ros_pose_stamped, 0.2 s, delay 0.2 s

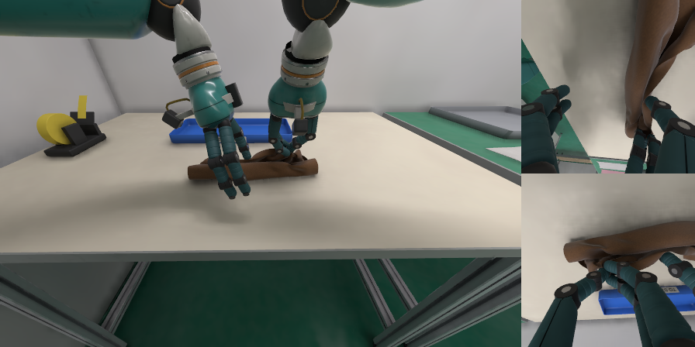R 532 -58 63, 38 0 -92, 2 100 0, 0, tips 0 -7 146, 12 3 147, -12 3 147. L 463 34 53, -7 -32 -94, 100 -4 -6, 108, tips 0 63 146, 12 -62 147, -12 -62 147. Base. Head 0 34. Camera 195 0 224, 83 0 -56, 0 -100 0
right_pose: {position: {x: 0.5322, y: -0.0576, z: 0.0631}, orientation: {x: 0.009, y: 0.981, z: -0.001, w: 0.196}}
right_gripper: {position: 0.0000}
right_thumb: {thumb_x: 0.0000, thumb_y: -0.0066, thumb_z: 0.1463}
right_index: {index_x: 0.0115, index_y: 0.0025, index_z: 0.1468}
right_middle: {middle_x: -0.0115, middle_y: 0.0033, middle_z: 0.1473}
left_pose: {position: {x: 0.4628, y: 0.0340, z: 0.0533}, orientation: {x: 0.708, y: 0.686, z: -0.139, w: 0.092}}
left_gripper: {position: 0.1079}
left_thumb: {thumb_x: 0.0000, thumb_y: 0.0631, thumb_z: 0.1460}
left_index: {index_x: 0.0115, index_y: -0.0618, index_z: 0.1466}
left_middle: {middle_x: -0.0115, middle_y: -0.0620, middle_z: 0.1469}
base: {forward: 0.0000, left: 0.0000, turn_left: 0.000}
head: {pan: 0.001, tilt: 0.600}

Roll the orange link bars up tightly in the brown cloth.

right_pose: {position: {x: 0.5260, y: -0.0576, z: 0.0612}, orientation: {x: 0.009, y: 0.981, z: -0.001, w: 0.196}}
right_thumb: {thumb_x: 0.0000, thumb_y: 0.0171, thumb_z: 0.1329}
right_index: {index_x: 0.0115, index_y: -0.0151, index_z: 0.1374}
right_middle: {middle_x: -0.0115, middle_y: -0.0156, middle_z: 0.1379}
left_pose: {position: {x: 0.4572, y: 0.0340, z: 0.0528}, orientation: {x: 0.708, y: 0.686, z: -0.138, w: 0.094}}
left_gripper: {position: 0.1083}
left_thumb: {thumb_x: 0.0000, thumb_y: 0.0633, thumb_z: 0.1460}
left_index: {index_x: 0.0115, index_y: -0.0621, index_z: 0.1466}
left_middle: {middle_x: -0.0115, middle_y: -0.0623, middle_z: 0.1468}
